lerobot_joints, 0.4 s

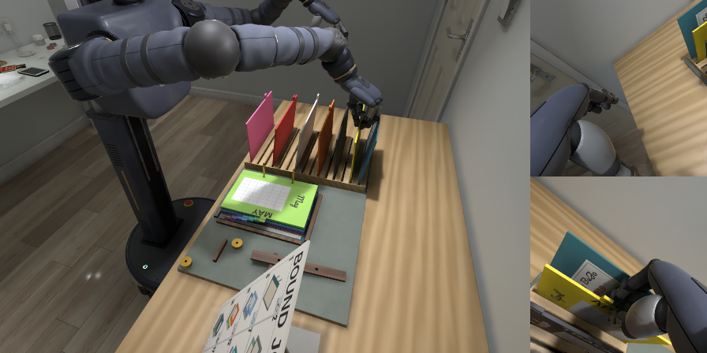R joints 105 7 -109 72 73 -65 75, 665 19 157, 0 0 -100, 100 -5 0, 0, tips 14 41 124, 23 53 126, 5 54 125, -9 40 59, -20 37 58. L joints 60 62 -30 116 65 -97 37, 514 325 249, 0 0 -100, -100 0 0, 96, tips 15 12 123, 21 -106 124, 4 -106 125, -12 -107 122, -28 -104 102. Torso joints 631. Base. Camera 634 -723 578, -23 72 -65, 96 29 -2
{"right_j1.pos": 104.5, "right_j2.pos": 6.9, "right_j3.pos": -109.4, "right_j4.pos": 71.6, "right_j5.pos": 72.9, "right_j6.pos": -64.5, "right_j7.pos": 74.9, "right_grip.pos": 0, "right_thumb_x.pos": 14.2, "right_thumb_y.pos": 40.6, "right_thumb_z.pos": 123.9, "right_index_x.pos": 23.3, "right_index_y.pos": 53.5, "right_index_z.pos": 125.7, "right_middle_x.pos": 5.2, "right_middle_y.pos": 53.6, "right_middle_z.pos": 124.7, "right_ring_x.pos": -9.4, "right_ring_y.pos": 40.1, "right_ring_z.pos": 58.9, "right_little_x.pos": -19.6, "right_little_y.pos": 36.8, "right_little_z.pos": 57.8, "left_j1.pos": 60.2, "left_j2.pos": 61.6, "left_j3.pos": -30.1, "left_j4.pos": 115.6, "left_j5.pos": 64.8, "left_j6.pos": -97.5, "left_j7.pos": 36.9, "left_grip.pos": 100, "left_thumb_x.pos": 15.1, "left_thumb_y.pos": 12.0, "left_thumb_z.pos": 123.1, "left_index_x.pos": 21.1, "left_index_y.pos": -105.7, "left_index_z.pos": 124.2, "left_middle_x.pos": 4.0, "left_middle_y.pos": -106.2, "left_middle_z.pos": 125.3, "left_ring_x.pos": -12.5, "left_ring_y.pos": -106.9, "left_ring_z.pos": 121.5, "left_little_x.pos": -28.1, "left_little_y.pos": -104.4, "left_little_z.pos": 102.2, "t1.pos": 631.1, "forward.pos": 0.0, "left.pos": 0.0, "turn_left.pos": 0.0}

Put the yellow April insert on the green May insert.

{"right_j1.pos": 105.5, "right_j2.pos": 6.8, "right_j3.pos": -109.5, "right_j4.pos": 71.4, "right_j5.pos": 74.1, "right_j6.pos": -64.8, "right_j7.pos": 74.3, "right_grip.pos": 0, "right_thumb_x.pos": 19.4, "right_thumb_y.pos": 74.6, "right_thumb_z.pos": 105.9, "right_index_x.pos": 19.3, "right_index_y.pos": 34.6, "right_index_z.pos": 116.9, "right_middle_x.pos": 5.1, "right_middle_y.pos": 38.8, "right_middle_z.pos": 116.3, "right_ring_x.pos": -9.6, "right_ring_y.pos": 40.2, "right_ring_z.pos": 58.2, "right_little_x.pos": -17.6, "right_little_y.pos": 35.4, "right_little_z.pos": 60.1, "left_j1.pos": 60.2, "left_j2.pos": 61.6, "left_j3.pos": -30.1, "left_j4.pos": 115.6, "left_j5.pos": 64.8, "left_j6.pos": -97.6, "left_j7.pos": 36.9, "left_grip.pos": 100, "left_thumb_x.pos": 15.1, "left_thumb_y.pos": 12.0, "left_thumb_z.pos": 123.1, "left_index_x.pos": 21.1, "left_index_y.pos": -105.7, "left_index_z.pos": 124.2, "left_middle_x.pos": 4.0, "left_middle_y.pos": -106.2, "left_middle_z.pos": 125.3, "left_ring_x.pos": -12.5, "left_ring_y.pos": -106.9, "left_ring_z.pos": 121.5, "left_little_x.pos": -28.1, "left_little_y.pos": -104.4, "left_little_z.pos": 102.2, "t1.pos": 630.5, "forward.pos": 0.0, "left.pos": 0.0, "turn_left.pos": 0.0}
